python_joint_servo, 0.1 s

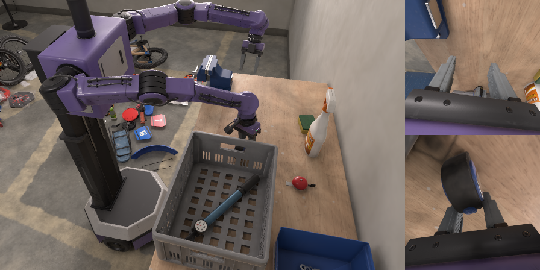R joints 101 -7 31 41 125 69 135, 665 -58 912, 12 0 -99, -82 56 -10, 36. L joints 97 41 76 48 -20 -107 -62, 626 328 1019, -7 -41 -91, 98 -18 0, 58. Torso joints 790. Camera 636 -858 1742, -13 69 -71, 98 20 1
right.servo_j([1.765, -0.128, 0.540, 0.716, 2.183, 1.210, 2.353])
right.gripper.move(0.036)
left.servo_j([1.689, 0.720, 1.318, 0.831, -0.358, -1.873, -1.081])
left.gripper.move(0.058)
torso.move(0.790)

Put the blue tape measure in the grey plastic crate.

right.servo_j([1.760, -0.135, 0.534, 0.708, 2.179, 1.214, 2.355])
right.gripper.move(0.072)
left.servo_j([1.688, 0.719, 1.318, 0.829, -0.357, -1.873, -1.081])
